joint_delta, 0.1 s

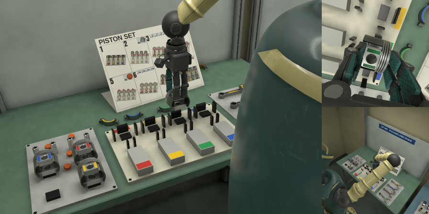R joints 131 27 31 113 -61 -46 -24, 684 -164 137, 0 1 -100, 98 -21 0, 45. Torso joints 740. Base. Camera -108 410 675, 72 -46 -52, -56 -82 -5

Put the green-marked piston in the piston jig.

R497498489496492502497490 B500500500
